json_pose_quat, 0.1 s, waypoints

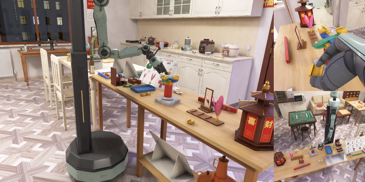R 536 -277 199, 61 -21 -76, -33 -94 -1, 15, tips 20 31 149, 21 76 150, 8 52 79, -13 49 70. Base. Camera -231 -1714 556, 32 89 -31, 94 -33 2
{"arm": {"position": [0.536, -0.277, 0.199], "rotation": [0.054, 0.925, -0.159, 0.340], "gripper": 0.015, "thumb": [0.020, 0.031, 0.149], "index": [0.021, 0.076, 0.150], "middle": [0.008, 0.052, 0.079], "ring": [-0.013, 0.049, 0.070]}, "base": [0.000, 0.000, 0.000]}

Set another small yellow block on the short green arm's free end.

{"arm": {"position": [0.539, -0.299, 0.209], "rotation": [0.091, 0.902, -0.268, 0.327], "gripper": 0.000, "thumb": [0.021, 0.044, 0.145], "index": [0.023, 0.064, 0.146], "ring": [-0.013, 0.049, 0.071]}, "base": [0.001, 0.000, 0.000]}
